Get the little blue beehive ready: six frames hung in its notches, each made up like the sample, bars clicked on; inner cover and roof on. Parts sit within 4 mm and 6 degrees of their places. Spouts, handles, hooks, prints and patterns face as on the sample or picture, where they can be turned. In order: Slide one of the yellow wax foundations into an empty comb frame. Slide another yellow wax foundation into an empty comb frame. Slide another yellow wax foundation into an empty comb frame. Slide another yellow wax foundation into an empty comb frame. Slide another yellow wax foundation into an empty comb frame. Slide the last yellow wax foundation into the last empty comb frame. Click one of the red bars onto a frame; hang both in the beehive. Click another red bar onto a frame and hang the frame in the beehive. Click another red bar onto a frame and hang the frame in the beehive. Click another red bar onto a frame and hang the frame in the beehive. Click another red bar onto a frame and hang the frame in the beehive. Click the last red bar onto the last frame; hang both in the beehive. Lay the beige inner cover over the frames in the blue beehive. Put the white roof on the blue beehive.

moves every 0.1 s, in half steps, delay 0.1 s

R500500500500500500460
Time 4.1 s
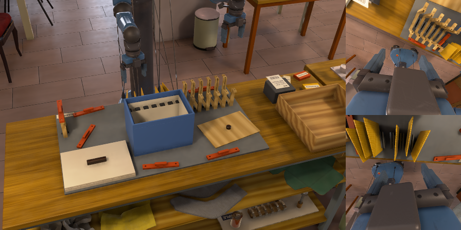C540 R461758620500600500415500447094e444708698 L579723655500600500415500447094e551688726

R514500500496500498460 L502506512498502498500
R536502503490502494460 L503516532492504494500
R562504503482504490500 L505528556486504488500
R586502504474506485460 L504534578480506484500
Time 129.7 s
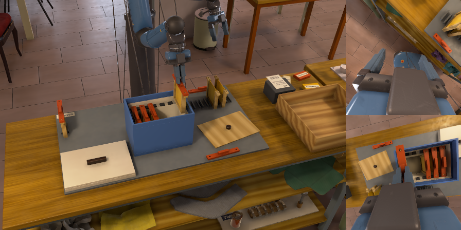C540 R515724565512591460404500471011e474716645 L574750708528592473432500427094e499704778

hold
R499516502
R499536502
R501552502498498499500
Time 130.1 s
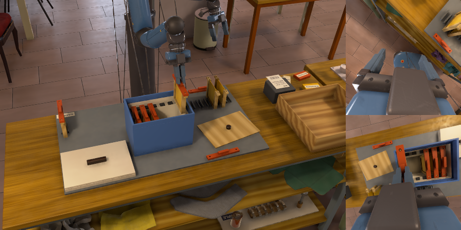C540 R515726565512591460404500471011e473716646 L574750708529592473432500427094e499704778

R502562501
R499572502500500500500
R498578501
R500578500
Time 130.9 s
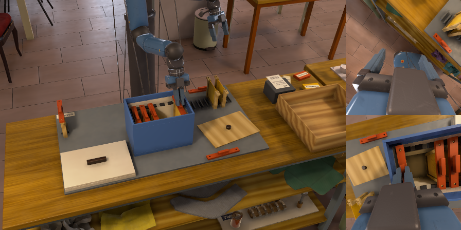C540 R515755565512591460405500470011e467718656 L574750708528592473432500427094e499704778

R500520500
R500510500
R500502500
hold
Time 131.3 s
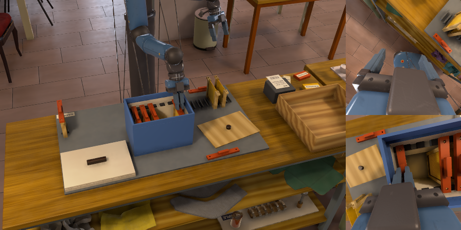C540 R515760566512591460405500470011e467718657 L574750708528592473432500427094e499704778

hold
R500500500500500500510
R500500500500500500508
hold
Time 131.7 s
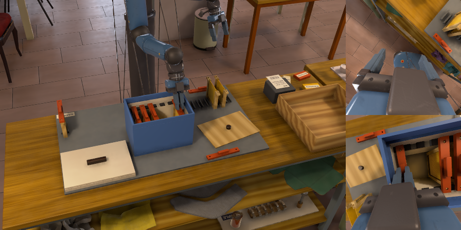C540 R515760566512591460405500470011e467718657 L574750708528592473432500427094e499704778

hold
hold
hold
hold
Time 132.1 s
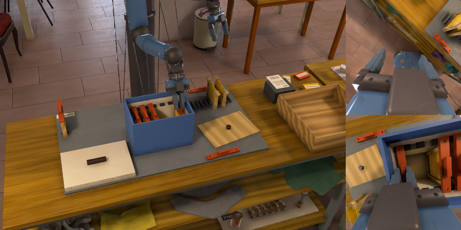C540 R515759566512591460405500470019e467718657 L574750708528592473432500427094e499704778

hold
R500480500
R500458500
R500444500
R502436499500500500540
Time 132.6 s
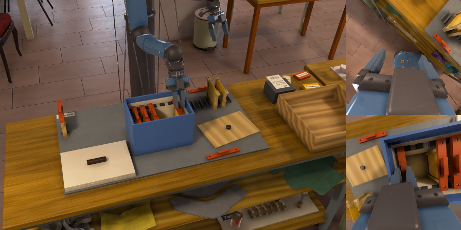C540 R515755566513591460405500470019e467718656 L574750708528592473432500427094e499704778

R511432491500500500540
R525436480500500500540
R547468461498498499540
R566502444496498501533
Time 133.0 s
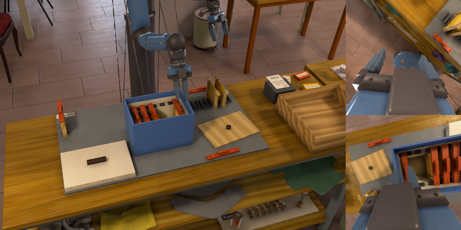C540 R517741564513591460405500470032e471717650 L574750708529592473432500427094e499704778

R577518437496498501500
R577524437496498499500
R576528439496498499500
R573532442494498498500
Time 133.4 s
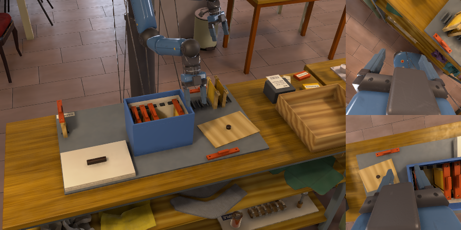C540 R533743550513590458405499469061e481713638 L574750708528592473432500427094e499704778

R576538447492498498500
R579540452489498495500
R582538455485496494500
R579536458484494491500
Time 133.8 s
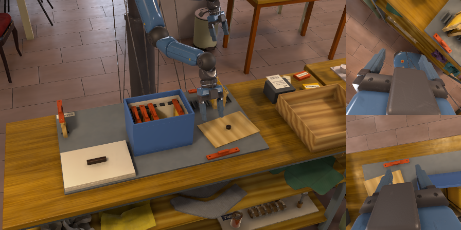C540 R550751538515587453405499467065e491705628 L574750708529592473432500427094e499704778

R558534471488496492500
R531530486493498496500
R512518495495498496500
hold
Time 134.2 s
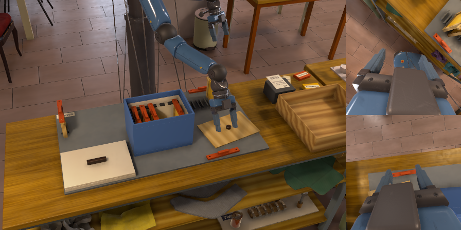C540 R563759532520582446406499465065e499699623 L574750708528592473432500427094e499704778

hold
hold
R500502500
R502510501e502506499 L500508500e502508501
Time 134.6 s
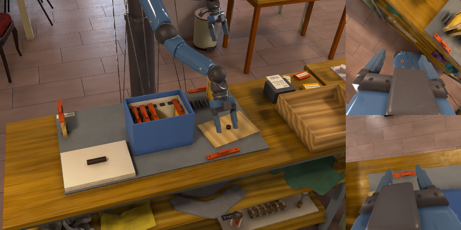C540 R563759532521581445407500465065e499699623 L574750708529592473432500427094e499704778

R500524500e502522499 L500524500e502524501
R500536500e501536498 L500538500e500536500
R500548500e502538499 L500548500e500540500
R500548500e502538499 L500548500e499540502
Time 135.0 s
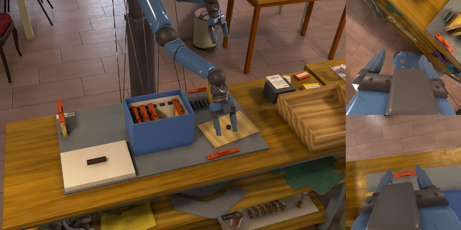C540 R563765532521581445407500464065e499703623 L574755708528592473432500427094e499709778

R500542500e500540500 L500542500e500540500
R500536500e500540500 L499538502e500540500
R500538500e500540500 L499538502e500540500
R500540500e501540498 L500540500e502542501
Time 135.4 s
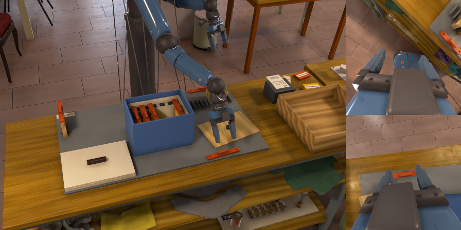C540 R563775532521581445407500464065e499712623 L574765708529592473432500427094e499718778

R500534500e500542500 L500534500e502542501
R500520500e499536502 L500520500e502536499
hold
hold
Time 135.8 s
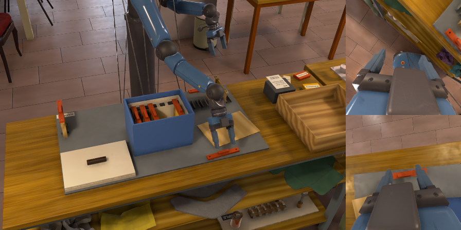C540 R563782531521581445407500465065e499721623 L574772708528592473432500427094e499726778

hold
hold
hold
R500520500
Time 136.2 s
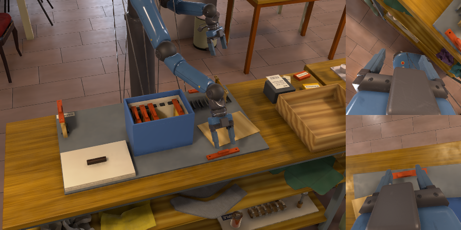C540 R563782532521581445407500464065e499721623 L574772708529592473432500427094e499727778

R499542502501500502500
R499546502
R500538500500502500460
R500524500500500500460
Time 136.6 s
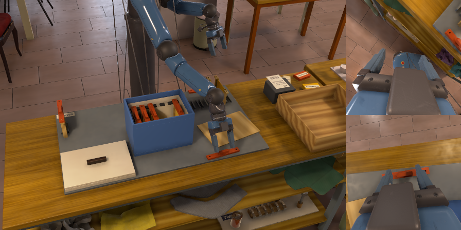C540 R563789532520582446407499465065e501719621 L574772708528592473432500427094e499727778

R500508500500500500460
hold
R500500500500500500460
R500500500500500500490
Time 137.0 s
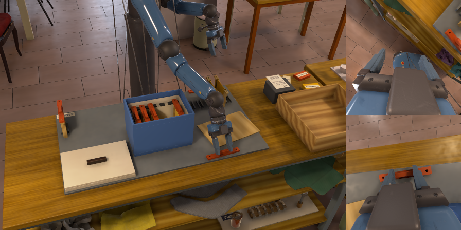C540 R563792532520582446406500465049e502718620 L574772708528592473432500427094e499727778

R500500500500500500490
R500500500500500500490
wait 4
R500478500
R501454502500498500500
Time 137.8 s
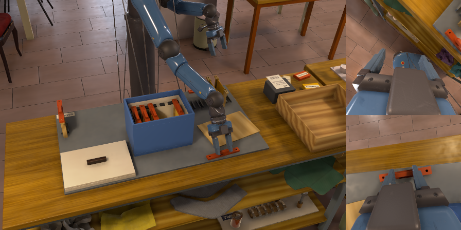C540 R563792532520582446406499465049e502718620 L574772708528592473432500427094e499727778

R506446514500488500500
R511448526500476500500
R513464533502470501500
R515482536502466501500
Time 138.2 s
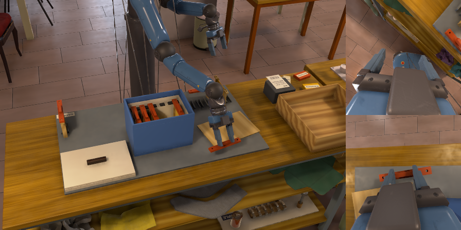C540 R565781536526582449411499454049e498723625 L574772708528592473432500427094e499727778

R515490540502466499500
R514486544502466499500
R509480548502464501500
R505476556500464500500
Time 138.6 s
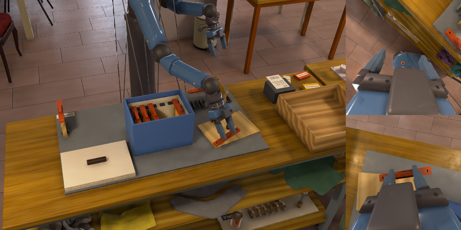C540 R568777545539583459427500432049e493727629 L574772708528592473432500427094e499727778

R503472561501466498500
R502466565502466499500
R498460570502466501500
R494456577500466500500
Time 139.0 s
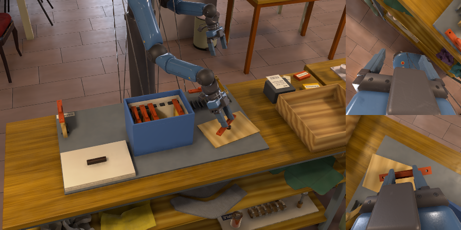C540 R568770559549582471447501415049e488732635 L574772708528592473432500427094e499727778

R490452585501466498500
R487452588501464498500
R486460590501464498500
R488468592502466499500
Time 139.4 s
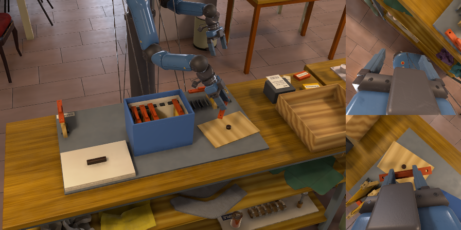C540 R566760578555582484472501404049e483736642 L574772708528592473432500427094e499727778

R489478597502466501500
R488486599500466500500
R486496598500466500500
R487502600500466500500
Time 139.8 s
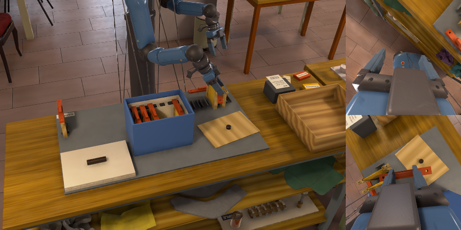C540 R563756599558582499498501400049e477738650 L574772708528592473432500427094e499727778

R487508600500466500500
R487514596500466500500
R490514576502474501500
R493510554502482501500
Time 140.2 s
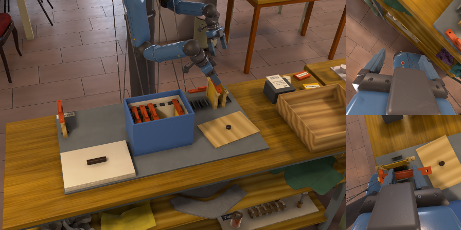C540 R560758620556582513523500403049e471740658 L574772708528592473432500427094e499727778

R496506528500490500500
hold
hold
hold
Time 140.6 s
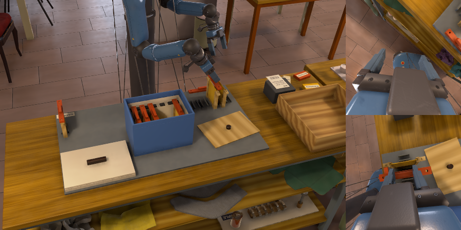C540 R560759626555582517529500404049e468741661 L574772708528592473432500427094e499727778

hold
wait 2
R500510500501500498500
R500520500
R498520499
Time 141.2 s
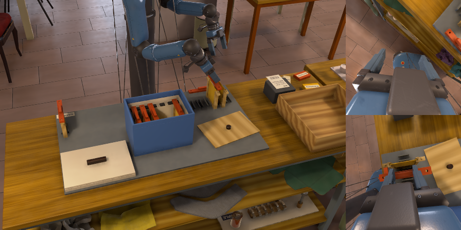C540 R560760626556581517529500404049e468741661 L574772708528592473432500427094e499727778

R498514499
R499512502
R500510500
R500512500
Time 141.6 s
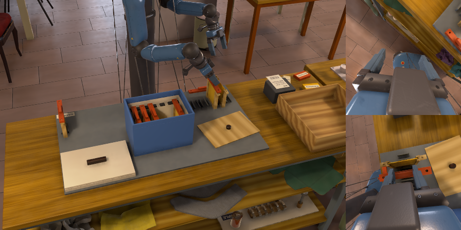C540 R560764626556581517529500404049e466741662 L574772708528592473432500427094e499727778

R500516500
R499520502
R498522501
R500524500
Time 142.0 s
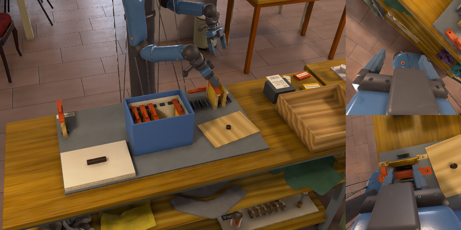C540 R560765626557581517529499404049e466741662 L574772708529592473432500427094e499726778

hold
hold
hold
hold
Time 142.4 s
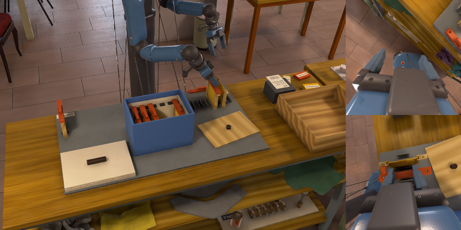C540 R560765626557580517529499404049e466741662 L574772708529592473432500427094e499726778

R500502500
R500480500
R502450501
R500426500
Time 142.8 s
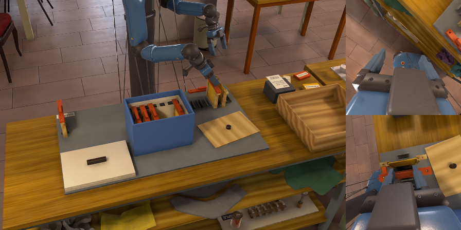C540 R560762625556581517529500404049e466741662 L574772708528592473432500427094e499727778

R499412502
R499402502501498498500
R504398501499498496500
R511402497500496494500
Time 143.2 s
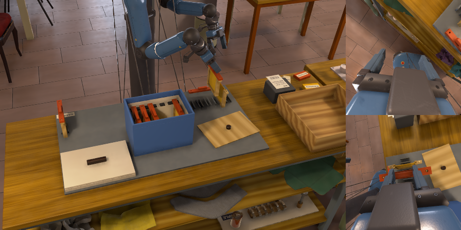C540 R560742626557581517529500404049e473740657 L574772708529592473432500427094e499727778

R541422489499488489500
R573442479498482487500
R588452478495480488500
R590456478496482491500
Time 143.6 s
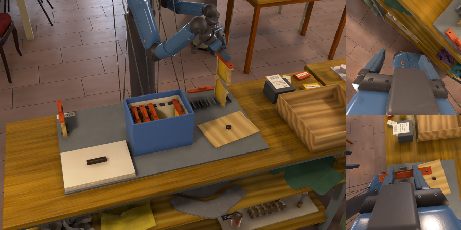C540 R571726623561576522539496408049e486736647 L574772708529592473432500427094e499727778

R589458480499486496500
R588456484499488502500
R587454488498490506500
R586454490500492508500
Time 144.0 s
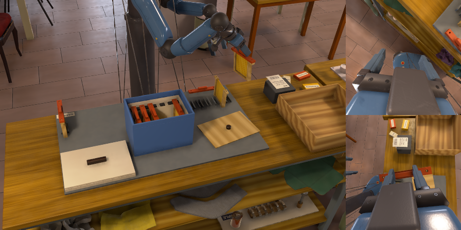C540 R591717619559576528549495413049e503726637 L574772708529592473432500427094e499727778

R584454491502494509500
R579460494501496511500
R557488496500498508500
R532516499499500504500
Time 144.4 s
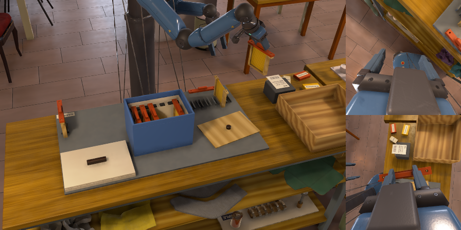C540 R608708617551580532553499415049e521710631 L574772708529592473432500427094e499727778

R511520499
R501506498500500500500
R498500499
hold
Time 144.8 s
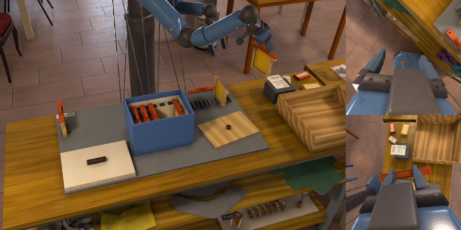C540 R611710617550581531553500415049e523707631 L574772708529592473432500427094e499727778

hold
B498496498
B494489495
B490479491
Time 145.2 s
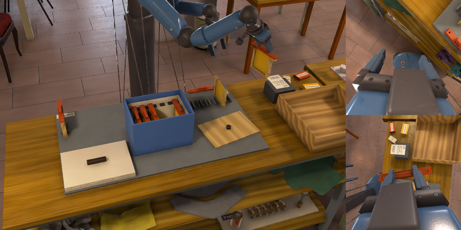C540 R610711616550581531553500415049e523707631 L573772707528592473431500427094e499727778

B485471487
B482464484
B479460482
B479459481
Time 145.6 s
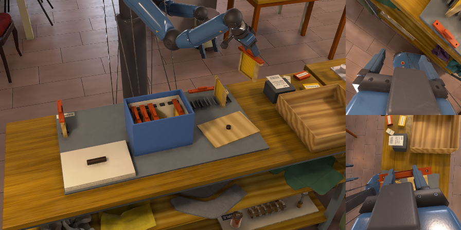C540 R591711606551581529549500413049e507707625 L558772698527592472428500430094e488727773

B479460481
B480463482
B483467484
B487473487
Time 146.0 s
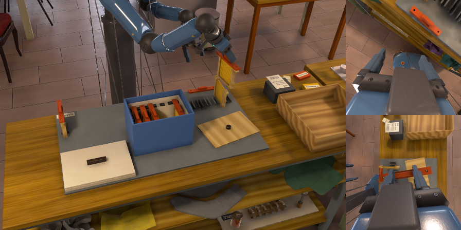C540 R565711593553581526544500410049e482707617 L537772688526592470424500435094e472727766

B491481491
B495490495
B498496498
B497492496
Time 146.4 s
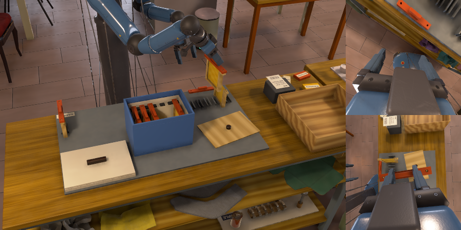C540 R553710588554580525542500409049e469707614 L528772683525592470423500436094e464727763

B493482492
B489471487
B486463484
B484458481
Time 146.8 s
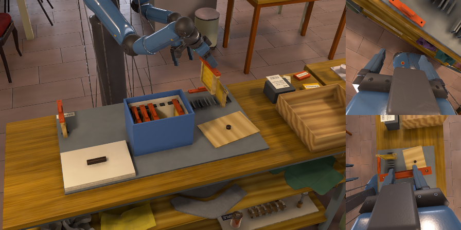C540 R544711583554581523540500408049e460707611 L521773679523592469421499439094e458727760

B483456480
B484457481
B485460482
B487466484
